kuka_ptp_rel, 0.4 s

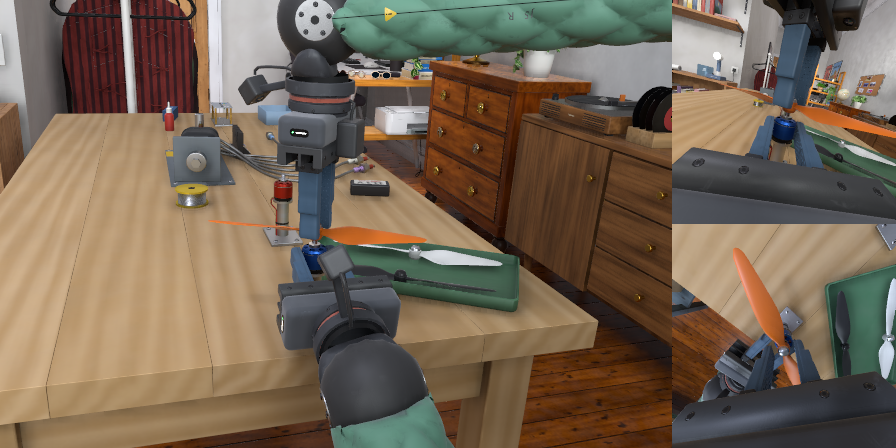R joints 96 10 -101 67 -81 83 -171, 930 83 117, 0 0 -100, 72 -69 0, 29. L joints 17 -8 -6 101 10 -20 165, 928 84 74, 97 -18 17, -18 -98 0, 28. Torso joints 588. Camera 349 353 341, 84 -43 -33, -44 -90 4

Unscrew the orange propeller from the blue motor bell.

R: PTP_REL {A1 1.60, A2 -0.14, A3 -1.81, A4 0.17, A5 1.76, A6 -0.95, A7 28.72}
L: GRIP(0.0)
